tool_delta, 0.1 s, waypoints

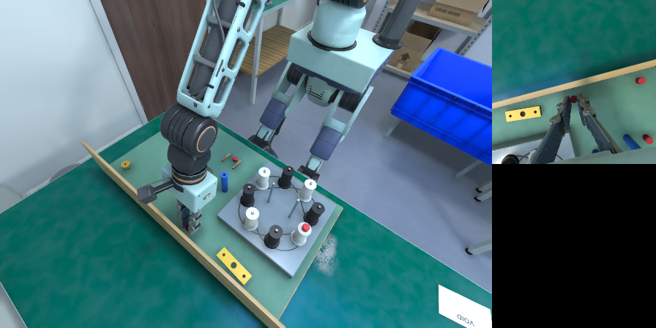R -109 530 208, -12 98 -16, -78 0 62, 16. Base. Camera 589, 5 80 60, 100 -6 0

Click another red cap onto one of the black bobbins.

R498485450500500500484 B500499500
